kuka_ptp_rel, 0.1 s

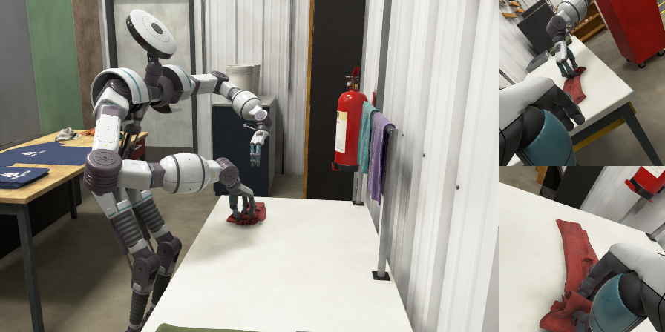R joints 69 55 -69 112 76 -51 -22, 587 -136 823, 0 -2 -100, 33 94 -2, 12, tips 23 46 150, 30 77 153, 6 81 153. L joints 78 93 -81 122 127 -42 -73, 454 355 924, 4 -17 -98, -26 95 -17, 76, tips 21 -10 153, 30 -106 155, 6 -106 154. Torso joints 489. Base. Camera 1280 -1706 1502, -37 89 -26, 92 39 0

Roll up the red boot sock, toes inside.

R: PTP_REL {A1 0.05, A2 -0.14, A3 0.00, A4 -0.05, A5 -0.07, A6 -0.07, A7 0.10}
R: GRIP(24.7)
R: SET_thumb({thumb_x -0.1, thumb_y -6.1, thumb_z 1.5})
R: SET_index({index_x 0.0, index_y 3.3, index_z 1.3})
R: SET_middle({middle_x 0.0, middle_y 1.8, middle_z 1.3})
L: GRIP(76.4)
